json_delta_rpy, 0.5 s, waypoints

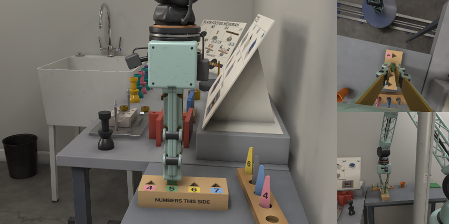R 580 318 71, 0 0 -100, -7 100 0, 14. Camera 664 -353 375, -13 95 -28, 99 14 1

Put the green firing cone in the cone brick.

{"arm": {"position": {"x": 0.3, "y": -0.1, "z": -7.2}, "rotation": {"roll": -0.1, "pitch": 0.0, "yaw": 0.0}, "grip": 0.00}}
